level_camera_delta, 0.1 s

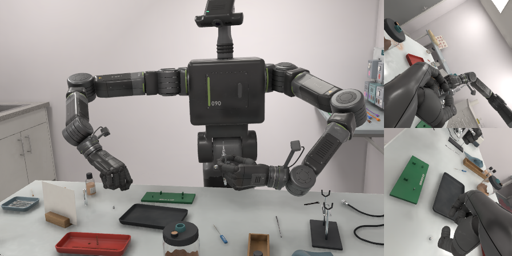R -248 441 1002, 6 100 -3, 90 -7 -43, 10, tips 18 29 106, 18 65 108, 6 44 74, -10 40 66, -21 39 59. L 68 325 939, -71 -21 68, 70 -2 72, 0, tips 19 -36 106, 19 -55 108, 7 -45 62, -11 -43 55, -23 -42 51. Base. Camera 502, -1 24 97, 100 4 0

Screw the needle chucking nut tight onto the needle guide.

R482533504500493501501t500500500i500500500m500500500l500500500 L500500500t502481489i505520482m500500499r500500500l501500499
